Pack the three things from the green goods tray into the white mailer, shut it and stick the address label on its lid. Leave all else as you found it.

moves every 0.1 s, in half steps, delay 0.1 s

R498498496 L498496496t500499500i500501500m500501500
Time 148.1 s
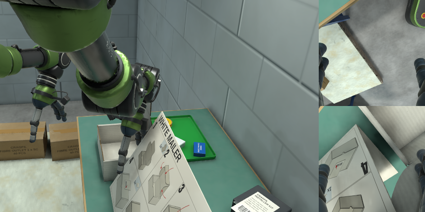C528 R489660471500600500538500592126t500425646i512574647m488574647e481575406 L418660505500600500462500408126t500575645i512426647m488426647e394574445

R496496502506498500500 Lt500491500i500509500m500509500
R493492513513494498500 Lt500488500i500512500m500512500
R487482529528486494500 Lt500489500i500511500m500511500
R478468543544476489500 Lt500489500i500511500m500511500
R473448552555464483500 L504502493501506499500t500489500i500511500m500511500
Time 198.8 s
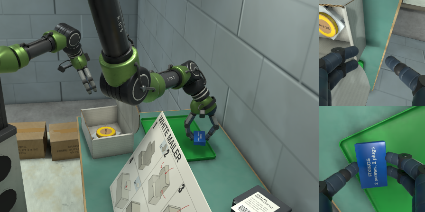C528 R547672523500599488400501507036t500474644i512527646m488527646e483596460 L442656574540591487476524594040t500529645i512472646m488472647e374601494

R418366515498474496500
R408358515498472496500
R401358518500472497500
R398360518501472498500
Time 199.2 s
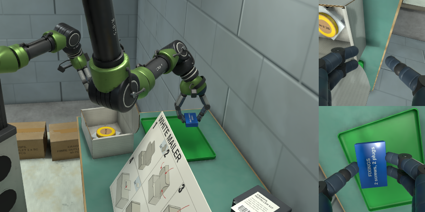C528 R536653525504599487400504495036t500474644i512527646m488527646e476599454 L442656574540591487476524594040t500529645i512472646m488472647e374601494

R395362518503470500500
R389366516503468500500
R381370515504464501500
R373380511504462501500
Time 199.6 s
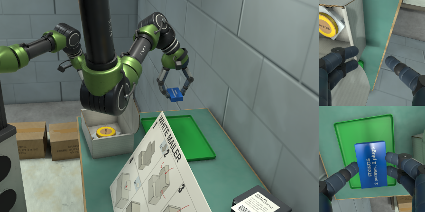C528 R519631528508599490402505479036t500474644i512527646m488527646e472600451 L442656574540591487476524594040t500529645i512472646m488472647e374601494

R363394509503460502500
R352412506502458504500
R344440504500454507500
R339472503498450506500
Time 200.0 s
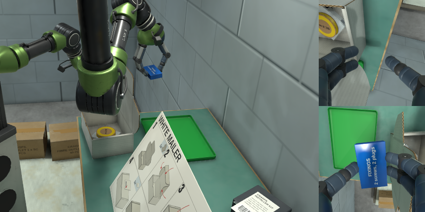C528 R498613530509599494409506459036t500474644i512527646m488527646e469600450 L442656574540591487476524594040t500529645i512472646m488472647e374601494

R345518505494448505500
R358560508493446502500
R386604514494450501500
R414634517496452499500
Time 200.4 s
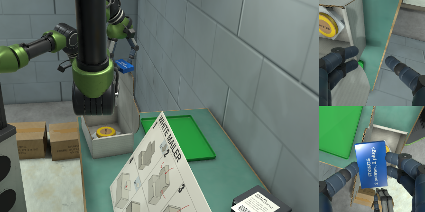C528 R474612530509599494424503435036t500474644i512527646m488527646e465600448 L442656574540591487476524594040t500529645i512472646m488472647e374601494

R443656519497458500500
R465668519499460502500
R482672517500464503500
R493674515500468503500
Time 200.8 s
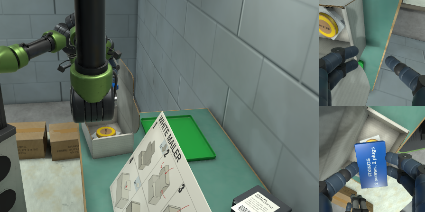C528 R463631533512599494440502420036t500474644i512527646m488527646e466601441 L442656574540591487476524594040t500529645i512472646m488472647e374601494

R499668512500474503500
R500658507498480503500
R500634503
R500608500500494503500
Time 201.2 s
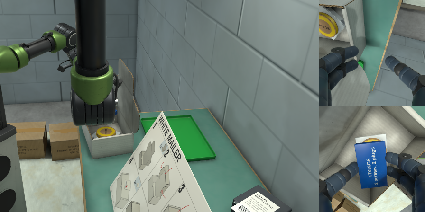C528 R462661536512599495456500410036t500474644i512527646m488527646e466601439 L442656574540591487476524594040t500529645i512472646m488472647e374601494

R500574497
R500546497
R500522497
hold
